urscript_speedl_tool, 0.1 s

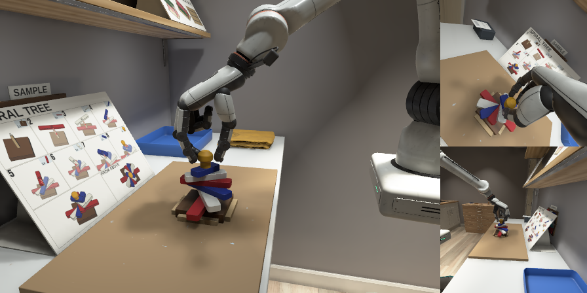R -33 197 631, 1 100 0, -100 1 -7, 31, tips 28 38 177, 31 94 178, 0 85 177, -14 59 87, -31 57 79. Base. Camera 354, 0 28 96, 100 0 0

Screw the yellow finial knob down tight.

speedl(in_tool([0.000, 0.000, 0.000, 0.00, 0.00, 0.00]), a=5)
rq_move(194)
set_thumb([-0.015, -0.006, 0.001])
set_index([0.000, 0.000, 0.000])
set_middle([0.009, 0.009, 0.003])
set_ring([0.000, 0.000, 0.000])
set_little([0.000, 0.000, 0.000])
set_base([0.000, 0.000, 0.00])
